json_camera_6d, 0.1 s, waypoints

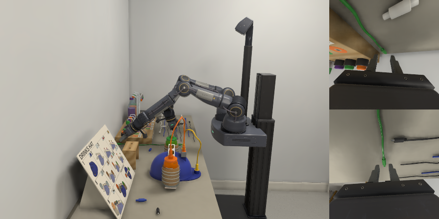R 78 185 1888, 29 93 22, -2 -22 98, 26. L -275 194 1864, -65 62 44, -42 19 -89, 36. Base. Camera 648, 2 -98 -22
{"right": {"position": [0.078, 0.185, 1.888], "rotation": [-0.957, 0.288, 0.041, -0.025, -0.220, 0.975], "gripper": 0.026}, "left": {"position": [-0.275, 0.194, 1.864], "rotation": [0.629, 0.765, -0.136, -0.421, 0.188, -0.887], "gripper": 0.036}, "base": [0.000, 0.000, 0.000]}

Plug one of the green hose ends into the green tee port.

{"right": {"position": [0.089, 0.219, 1.895], "rotation": [-0.957, 0.289, 0.041, -0.025, -0.220, 0.975], "gripper": 0.026}, "left": {"position": [-0.299, 0.217, 1.881], "rotation": [0.629, 0.765, -0.136, -0.421, 0.188, -0.887], "gripper": 0.036}, "base": [0.000, -0.001, 0.000]}
